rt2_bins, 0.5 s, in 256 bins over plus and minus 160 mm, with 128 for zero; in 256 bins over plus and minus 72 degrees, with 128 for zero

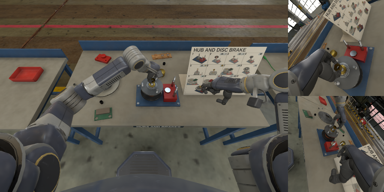R 381 -309 207, 0 0 -100, 70 71 1, 28, tips 17 17 107, 16 77 107, 6 43 74, -10 41 66, -21 40 59. L 524 -49 166, 0 0 -100, -76 64 0, 11, tips 15 -29 124, 15 -65 125, 7 -45 62, -10 -42 56, -22 -41 51. Base. Head 0 57. Camera 103 -2 654, 54 0 -84, 0 -100 0

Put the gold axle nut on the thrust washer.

0 128 128 128 128 128 128 180 128 128 128 128 128 128 128 128 128 128 128 128 128 128 128 129 129 128 128 128 128 255 128 128 128 128 128 128 128 128 128 128 128 128 128 128 128 128 128 128 128 128
